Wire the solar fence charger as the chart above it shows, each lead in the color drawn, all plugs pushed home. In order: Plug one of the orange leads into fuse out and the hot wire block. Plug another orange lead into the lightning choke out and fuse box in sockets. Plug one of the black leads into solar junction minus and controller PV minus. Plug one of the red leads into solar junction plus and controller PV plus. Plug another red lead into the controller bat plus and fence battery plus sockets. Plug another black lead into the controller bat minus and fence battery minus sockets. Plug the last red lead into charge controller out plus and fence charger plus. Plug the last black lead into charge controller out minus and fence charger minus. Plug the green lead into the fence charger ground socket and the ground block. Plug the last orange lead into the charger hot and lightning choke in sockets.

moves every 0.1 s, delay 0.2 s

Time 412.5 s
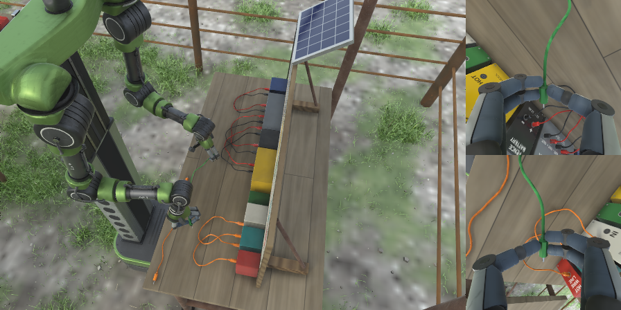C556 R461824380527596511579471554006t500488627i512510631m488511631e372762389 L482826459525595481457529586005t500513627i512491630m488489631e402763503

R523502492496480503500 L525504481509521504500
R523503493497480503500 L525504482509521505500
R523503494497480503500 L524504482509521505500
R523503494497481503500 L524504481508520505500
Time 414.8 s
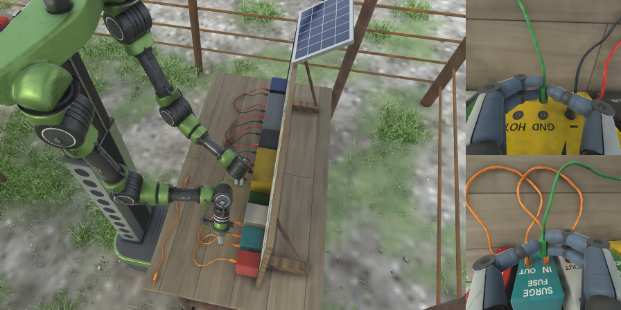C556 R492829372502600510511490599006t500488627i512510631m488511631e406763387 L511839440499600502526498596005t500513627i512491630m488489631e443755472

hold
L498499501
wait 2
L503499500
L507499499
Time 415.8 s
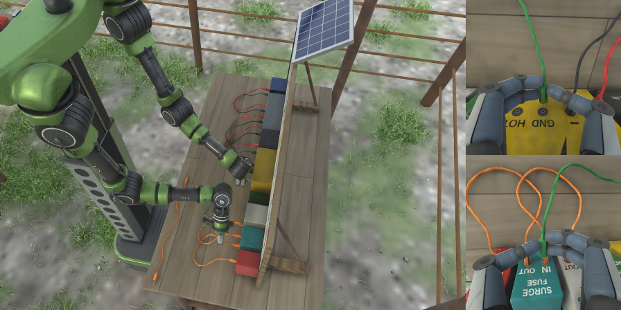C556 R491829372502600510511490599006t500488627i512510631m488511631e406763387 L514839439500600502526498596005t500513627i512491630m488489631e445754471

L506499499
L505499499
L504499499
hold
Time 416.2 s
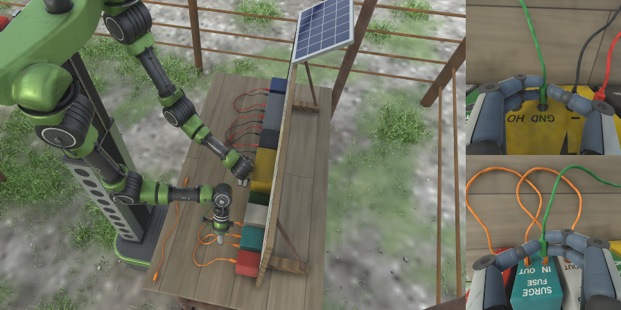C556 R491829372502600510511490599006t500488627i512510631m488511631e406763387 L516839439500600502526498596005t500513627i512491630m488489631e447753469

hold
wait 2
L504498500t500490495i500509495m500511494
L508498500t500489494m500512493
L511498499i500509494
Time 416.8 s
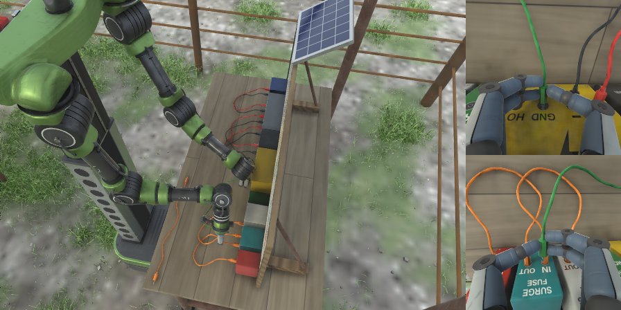C556 R491829372502600510511490599006t500488627i512510631m488511631e406763387 L517839439500600502526498596005t500512627i512491630m488489631e448753469

L512499498
L513498498
L514498498
hold
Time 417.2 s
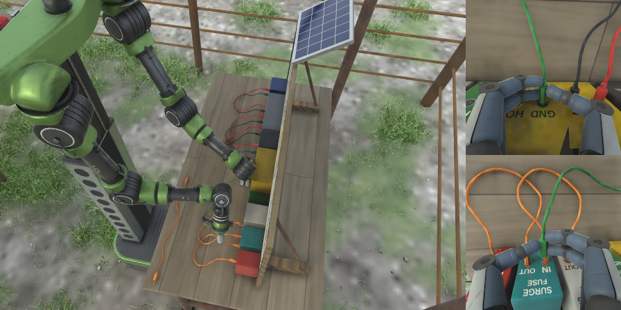C556 R491829372502600510511490599006t500488627i512510631m488511631e406763387 L518839438501600502527498596005t500512627i512491630m488489631e450751468

hold
hold
hold
hold
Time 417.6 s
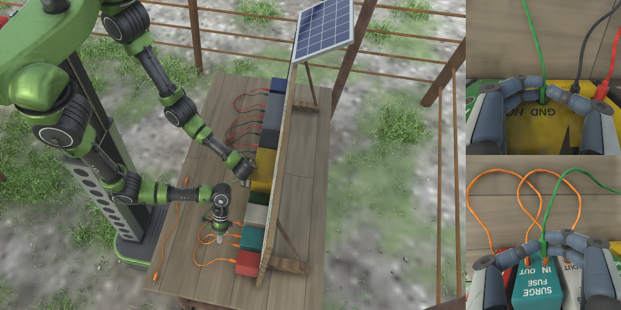C556 R491829372502600510511490599006t500488627i512510631m488511631e406763387 L519840438503600502527497596005t500512627i512491630m488489631e449751468

L504499500500500502500
L500499502500500501500t500494497i500505497m500507495
L499499503500500501500t500503500i500496499m500498498
Lt500509502i500490500m500492499
L499499502t500510503i500489501m500492500
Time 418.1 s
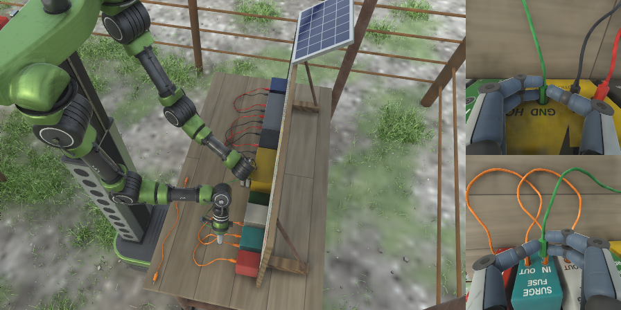C556 R491829372502600510511490599006t500488627i512510631m488511631e407763387 L519840438504600501527497596006t500512627i512490630m488488631e448753469

L498497502m500493500
L493485503500499501500t500503501i500496500m500497500
L488473505499497501500i500499500
L484472512497491499500
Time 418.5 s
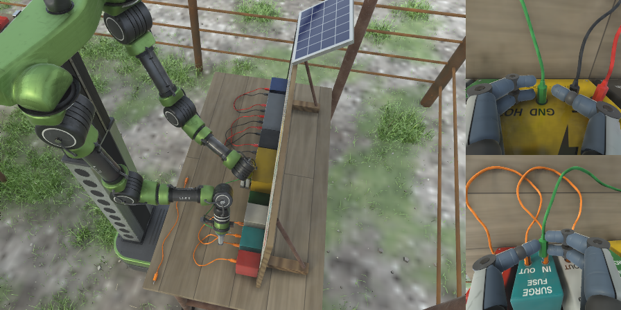C556 R491829372502600510511490599006t500488627i512510631m488511631e406763387 L519839439504600502527497596024t500521629i512480631m488480631e447753470

R499499502 L483479518495484498500
R502500511 L484487523494480497500
R505500521 L486492524493478497500
R508500529 L487494524493478496500
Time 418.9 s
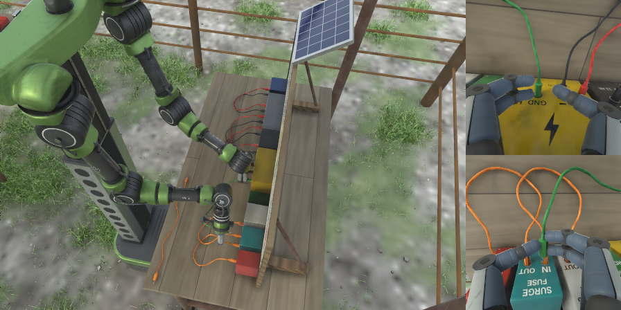C556 R491829372502600510511490599006t500488627i512510631m488511631e406763387 L514831443506600498515501599025t500522629i512480630m488480630e439758477

R509500532 L488495524494477496500
R509501532 L487495524494478496500
R509500532 L487496524493478497500
R508501531 L486496523493478496500
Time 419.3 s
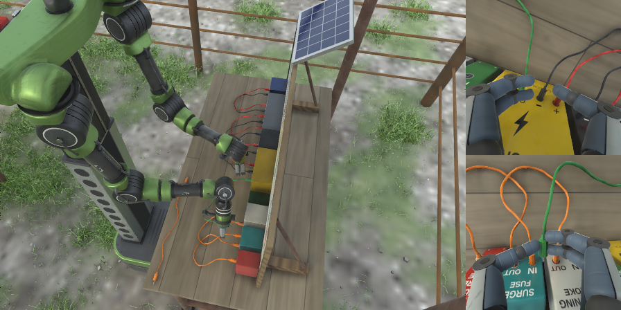C556 R494829384502600509511491599006t500488627i512510631m488511631e410762389 L509828452513599492484510598025t500522629i512480630m488480630e432761484

R509500532 L487495523493477496500
R508500532 L487495523494477496500
R509500532 L487495523494478497500
R509500531 L487495523494478497500
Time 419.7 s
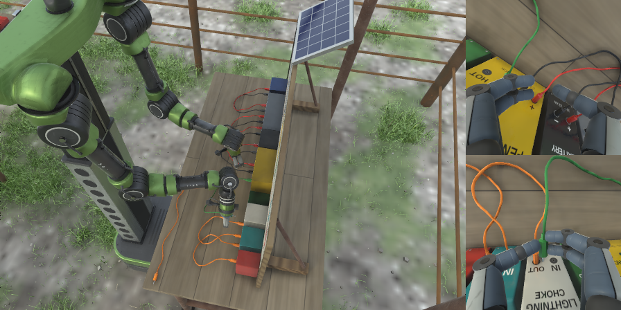C556 R497830395502600509511491599006t500488627i512510631m488511631e414761392 L505827460521597489459519589025t500522629i512480630m488480630e424763490

R508501531 L487495523494478497500
R509501531 L487495523494477497500
R509502530 L487495523494477497500
R509505524 L486495523493477497500
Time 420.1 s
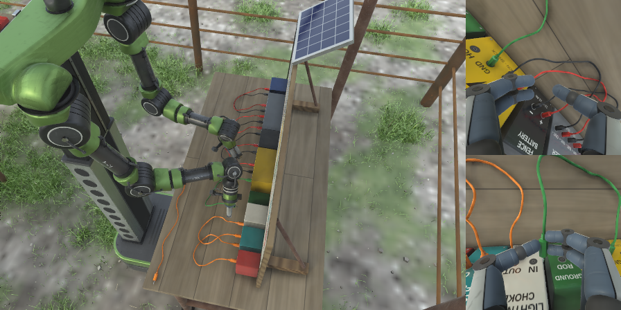C556 R500830404502600509511491599006t500488627i512510631m488511631e419759396 L501825467527596488440526576025t500522629i512480630m488480630e416764494

R508509517 L486496523493478497500
R507511509 L486496523494478498500
R507512504 L487495522494478498500
R506512500 L487495522494477498500
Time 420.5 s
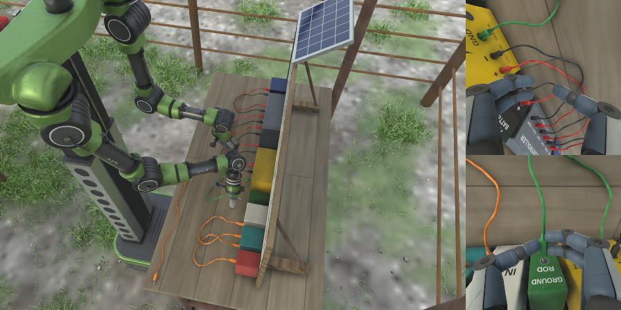C556 R504833413502600509511491599006t500488627i512510631m488511631e425757399 L496824476534593489422535551025t500522629i512480630m488480630e408764497

R505512498 L487495521494478497500
R504510498 L489496518495481497500
R502508498 L491496514496485498500
R502504499 L494497509498491499500
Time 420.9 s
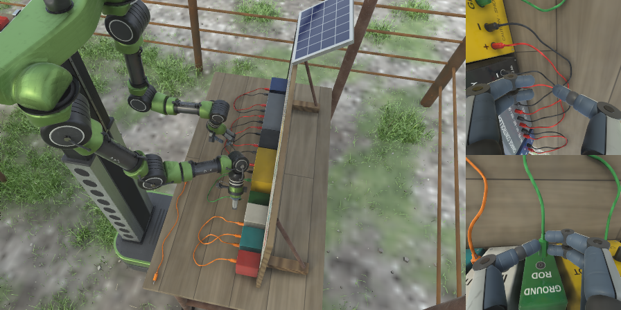C556 R506838413501600510511490599006t500488627i512510631m488511631e428755400 L492822483540591492412540526025t500522629i512480630m488480630e400763498

R501502500 L497499505499495500500
hold
hold
hold
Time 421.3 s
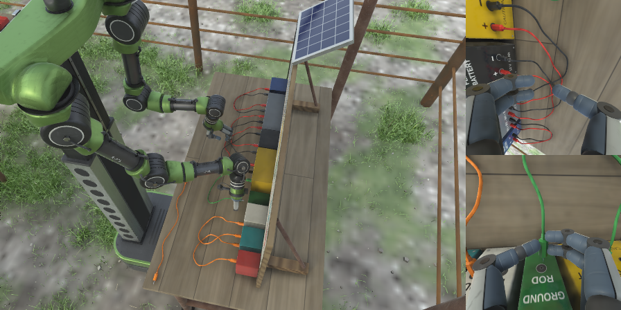C556 R507839413502600510511490599006t500488627i512510631m488511631e429755400 L491822486541591494411541518025t500522629i512480630m488480630e398763498

hold
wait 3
R498500498 L498499499
hold
hold
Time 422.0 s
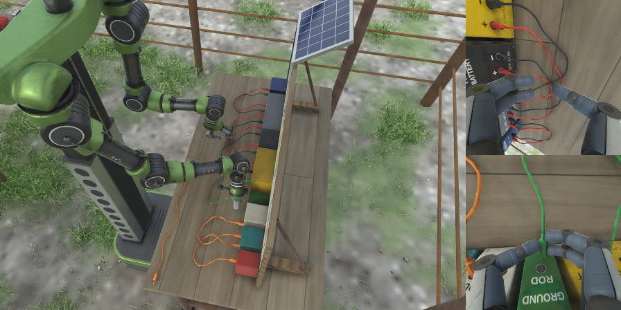C556 R507839413502600510511490599006t500488627i512510631m488511631e429755400 L491822486541591494411541518025t500522629i512480630m488480630e398763498

L499499499
hold
hold
R503499498
R506499496
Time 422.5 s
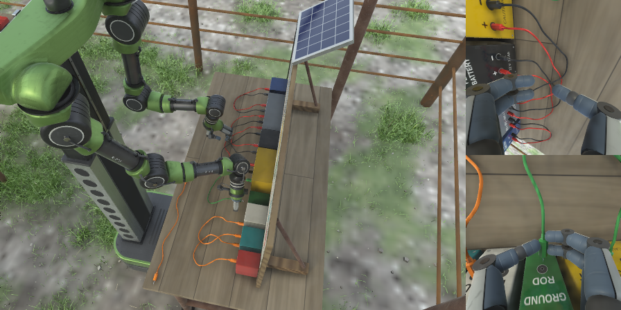C556 R506839412502600510511490599006t500488627i512510631m488511631e429755400 L491822485541591494411541518025t500522629i512480630m488480630e398763498

R509499496
R508499496
R508499497
R506499498
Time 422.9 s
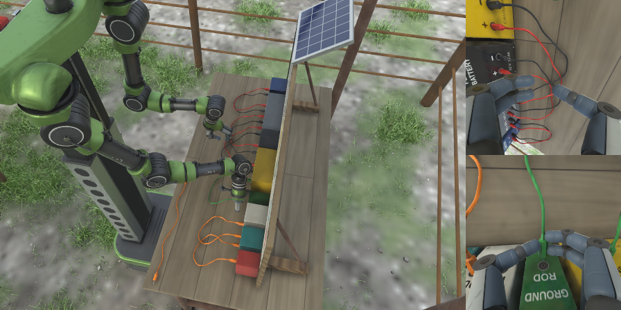C556 R509839411501600510511490599006t500488627i512510631m488511631e432754400 L491822485541591494411541518025t500522629i512480630m488480630e398763498

R505499498
R505499498
hold
R502499499
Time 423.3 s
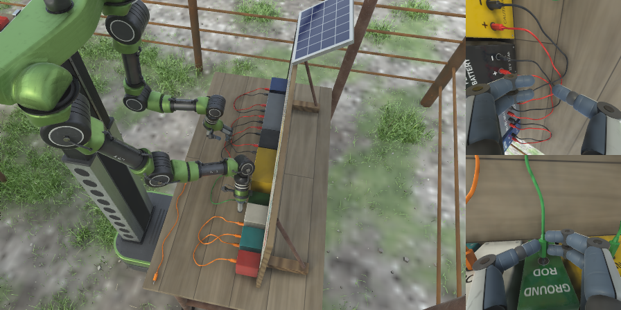C556 R512839411501600510511490599006t500488627i512510631m488511631e434752400 L491822485541591494411541518025t500522629i512480630m488480630e398763498

hold
hold
R504499499t500510495i500491495m500490495
R508499499t500510494i500490494m500489494
R511498498t500510494
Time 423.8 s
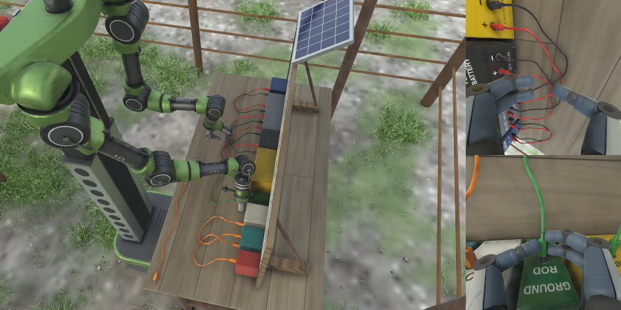C556 R512839411501600509511490599006t500488627i512510631m488511631e435752401 L491822485541591494411541518025t500522629i512480630m488480630e398763498

R512498498t500510494
R512498497
R511498498
R510498498
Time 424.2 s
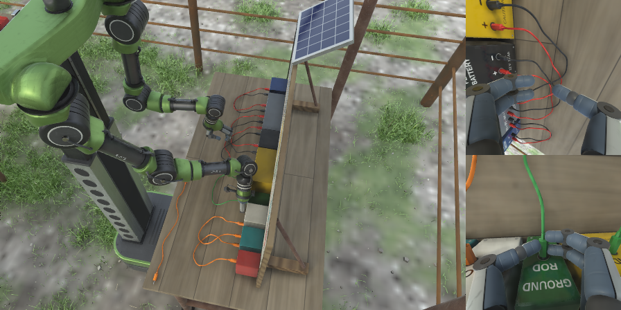C556 R514839410501600509511491599006t500488627i512510630m488511631e439750401 L490822485541591494411541518025t500522629i512480630m488480630e398763498

R510498498501499500500
hold
hold
hold
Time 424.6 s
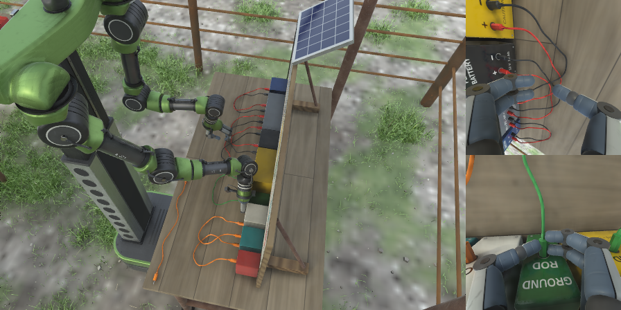C556 R514839410502600509511491599005t500489627i512510630m488511631e439750401 L490821486541591494411542518025t500522629i512480630m488480630e398763498

R504498500t500508495i500492495m500490494 L496503494
R499499501500500500500t500501499i500499498m500498497 L490505489500500501500
R498499502t500493502i500507500m500506499 L485506486499500502500
Rt500491503i500510501m500508500 L484505485499500503500
Rt500491503i500510501m500509500 L482505486499500503500
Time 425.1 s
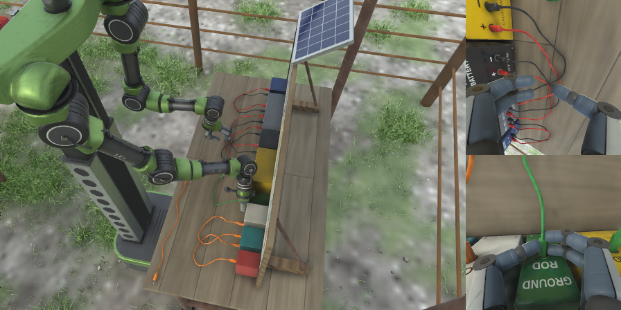C556 R514839410503600508511491599009t500487627i512512630m488513630e437751401 L488823483540591494410541518025t500522629i512480630m488480630e396762499

R497497500i500505501m500505501 L481505486500501503500
R491485498t500498500i500502500m500502500 L481505486499501503500
R484474495500503500500 L482505486
R473473485500509499500t500501500 L482506486499500502500
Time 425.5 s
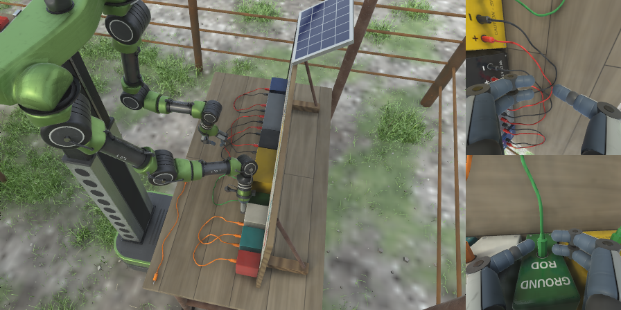C556 R514838411503600509511491599025t500478630i512520631m488520631e436752401 L482825478537593493409537518025t500522629i512480630m488480630e394762501

R462481474500516498500 L482506485500500503500
R456490465500521498500 L482506485500500503500
R454495462500523498500 L482505485499500503500
R455497461500524498500 L482505485499501503500
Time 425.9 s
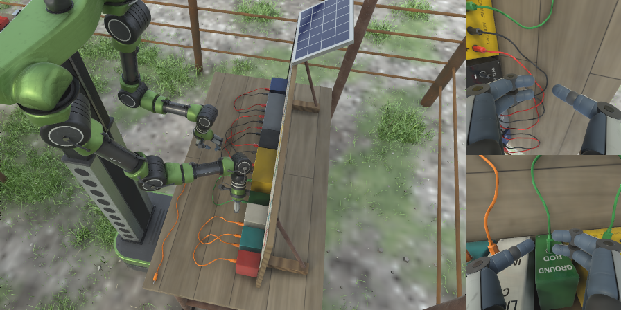C556 R505831405505600508523491597025t500479630i512520631m488520630e421759395 L477827473534594493408535518025t500522629i512480630m488480630e393762503

R455498461500524497500 L483505486
R455498462500524497500 L483506486499501503500
R455498462499523497500 L483506486499500503500
R455498462499523498500 L482506486500500504500
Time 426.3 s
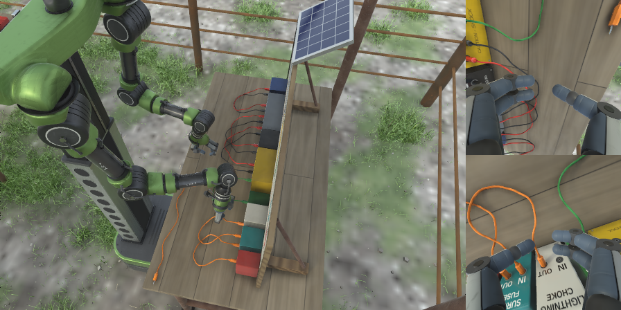C556 R490830391511599506549489586024t500479630i512520631m488520630e405763390 L471829468531595492407532518025t500522629i512480630m488480630e392761506

R455498462499523498500 L482506486500500504500
R455498462500524498500 L483506486501500505500
R455498463499524497500 L483505486500500505500
R455498463499524497500 L483505486501500505500
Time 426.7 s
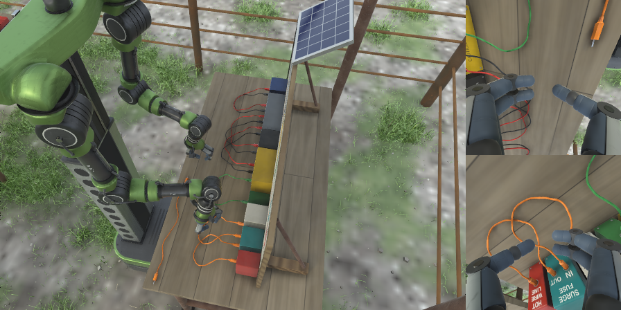C556 R475829377515599502571487569024t500479630i512520631m488520630e391764388 L465831463527596492406528518025t500522629i512480630m488480630e393761508

R456498463499523498500 L483505486500501505500
R456498462500523498500 L483505486500501505500
R456499462500524498500 L483506486500501505500
R456502462500524499500 L483506486501500505500
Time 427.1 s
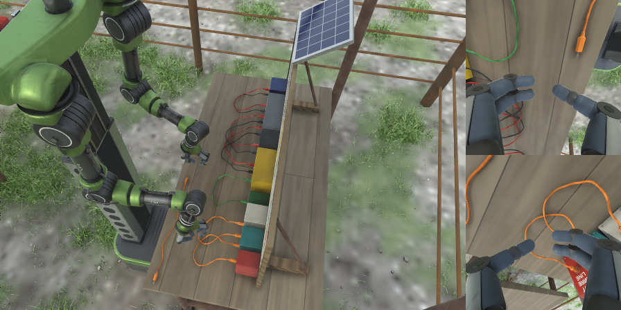C556 R458828361519598497589484543024t500479630i512520631m488520630e379763391 L459834457520598492404522519025t500522629i512480630m488480630e396762508

R456505462500524501500 L483506486501500505500
R456510463501523503500 L483506487501500505500
R456515464502523504500 L483506486500500505500
R456518464503523505500 L483505486500500505500
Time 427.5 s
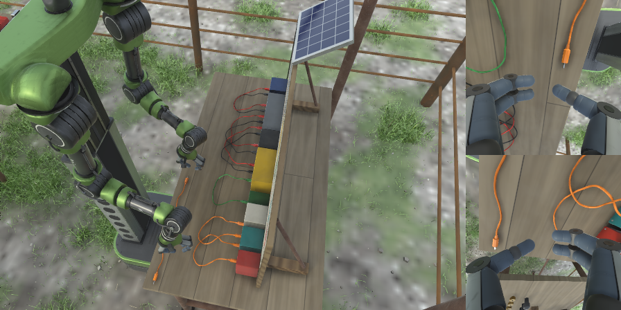C556 R443830347518598493597484516024t500479630i512520631m488520630e376762396 L453836452515599494403516519025t500522629i512480630m488480630e398762508

R458519465503522506500 L484505486500500505500
R464516469503519505500 L486505489500501504500
R472513476502515504500 L489504491500501503500
R482508485501509503500 L492502495500500502500
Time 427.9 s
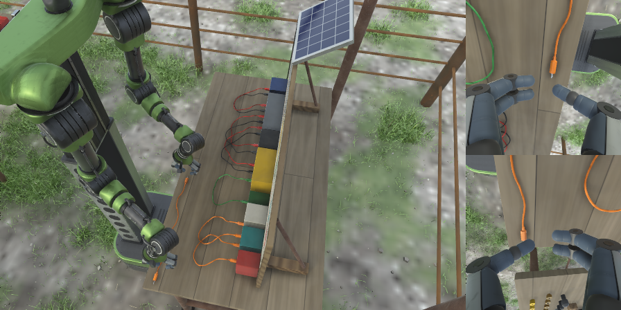C556 R430836336511599493599488492024t500479630i512520631m488520630e381763398 L448838447510599494402511519025t500522629i512480630m488480630e401762508

R490504492500505502500
L498500500
hold
hold
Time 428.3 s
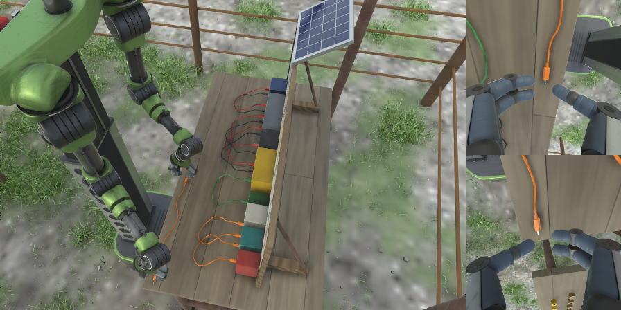C556 R424838331507600494598492480024t500479630i512520631m488520630e384763396 L446838445508600494402509519025t500522629i512480630m488480630e402763508

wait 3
L500500501
R500500501
hold
hold
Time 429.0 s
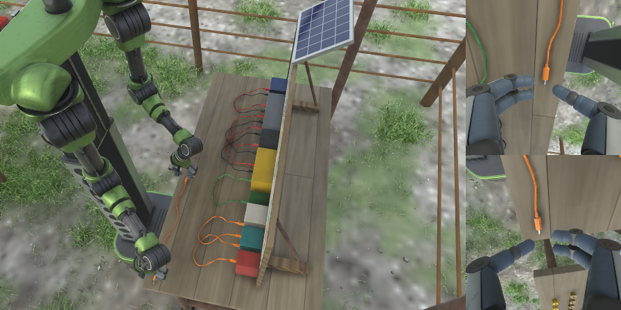C556 R424839331507600493598492480024t500479630i512520631m488520630e384763396 L446839445507600494402509519025t500522629i512480630m488480630e402763507

hold
R499512505502500501500 L499513499502500501500
R498525509504500502500 L498526497503500502500
R498533512504500502500 L497534495504500503500
R498533510504500502500 L497533496504500503500
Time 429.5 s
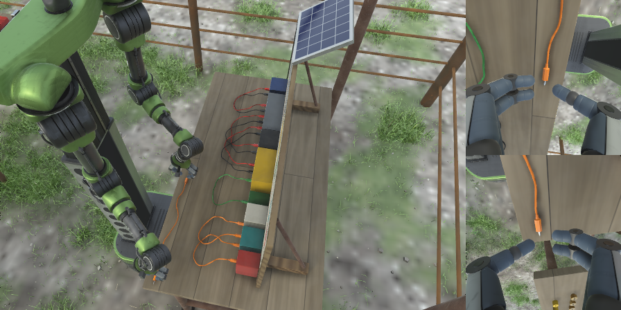C556 R424842332506600496598493480024t500479630i512520631m488520630e385763395 L445842445506600496402507520025t500522629i512480630m488480630e404763506

R498528507 L498528497
R499522504 L499522499
R499515502 L499515501
R499510501 L499510501
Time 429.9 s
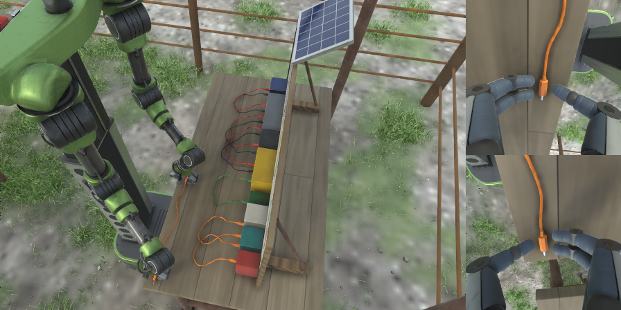C556 R423853335504600499598496480024t500479630i512520631m488520630e387764393 L445853444503600499402504520025t500522629i512480630m488480630e408764501

R499506501 L499506501
Lt500500501
Rt500498502 Lt500501502
L501504500
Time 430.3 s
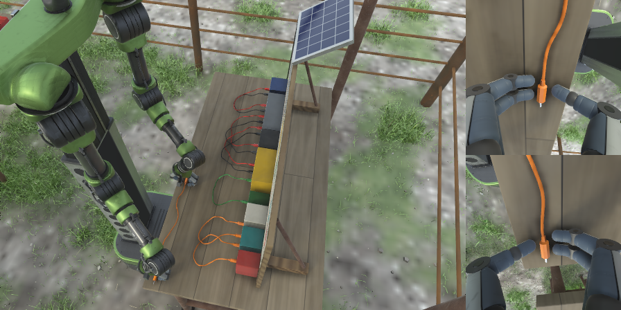C556 R423855335504600499598496480023t500481628i512520631m488520630e388764392 L444855444503600499402503520023t500520627i512480630m488480630e409764500

Rt500497503 Lt500502503
Rt500496503 Lt500502504
Lt500503504
Rt500501503i500496500m500496500 Lt500499503i500504500m500504500
Rt500502502i500495500m500495500 Lt500497502i500505500m500505500
Rt500503502i500495500m500495500 Li500505500m500505500
Rt500503501i500495500m500495500 Lt500497501i500505500m500505500
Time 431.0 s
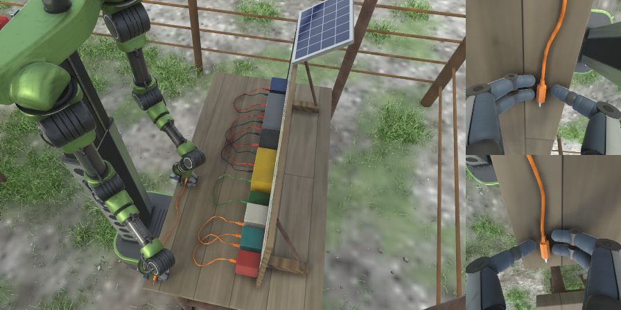C556 R423855335503600499598497480019t500482628i512518631m488518631e387764392 L444855444503600499402503520019t500519628i512482630m488482631e409764500

R502504500t500503502i500495500m500495500 Lt500497502i500505500m500505500
Rt500503502i500495500m500495500 Li500505500m500505500
Rt500503502i500495500m500495500 Lt500498502i500505500m500505500
Rt500497502i500495500m500501500 Lt500503502i500505500m500499500
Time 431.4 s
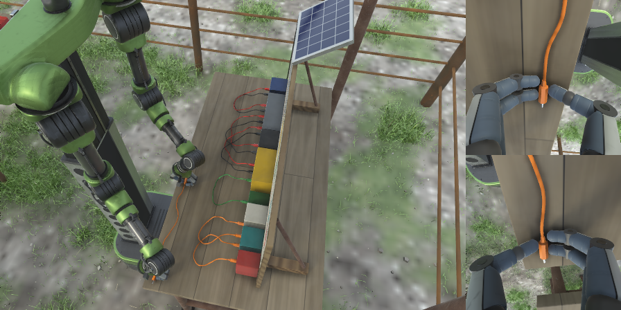C556 R423855335503600499598496480009t500486628i512512631m488512631e387764392 L444855444503600499402503520009t500514628i512488631m488488631e409764500

Rt500498501i500499499m500499499 Lt500502502i500500499m500501500
Rt500503499i500496498m500495498 Lt500497499i500503498m500504498
Rt500508496i500494496m500491496 Lt500492496i500506496m500508496
Rt500511495i500491495m500490495 Lt500489495i500509496m500510495
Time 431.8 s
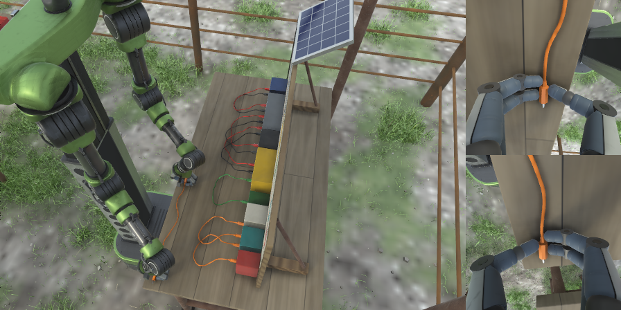C556 R423855335504600499598496480008t500486627i512509630m488511630e388764392 L445855444503600499402503520008t500514627i512490630m488489630e409764500

L500503501i500508496
Ri500492496
hold
hold
R500495501 L500495501
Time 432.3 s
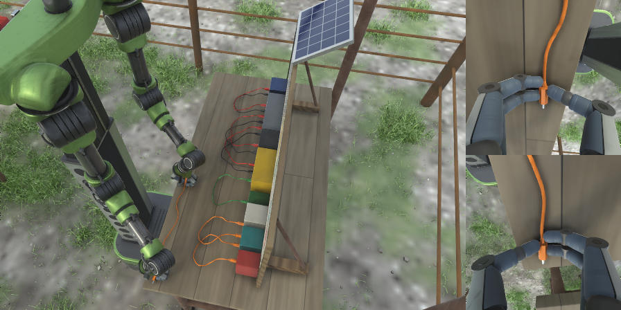C556 R423855335504600499598496480006t500487626i512509630m488510630e387764392 L445855444504600499402504520005t500513626i512491629m488489630e409764500

R500487501t500508496i500493496m500492496 L500487500t500492497i500506497m500508497
R501476504t500508496 L499476497
R501468507i500494496m500492496 L498469495
R500469508t500507497 L497470494
R500475508 L497475494
